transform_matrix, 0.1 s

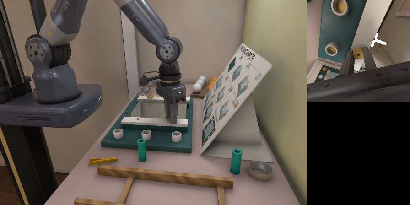R 486 -35 64, 0 0 -100, -59 81 0, 23. Base. Camera 558 -658 375, -19 91 -37, 98 18 -5
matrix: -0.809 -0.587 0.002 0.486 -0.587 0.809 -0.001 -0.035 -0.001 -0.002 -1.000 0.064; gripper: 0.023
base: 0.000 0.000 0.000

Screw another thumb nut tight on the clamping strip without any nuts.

matrix: -0.898 -0.440 0.001 0.484 -0.440 0.898 -0.002 -0.035 0.000 -0.002 -1.000 0.064; gripper: 0.000
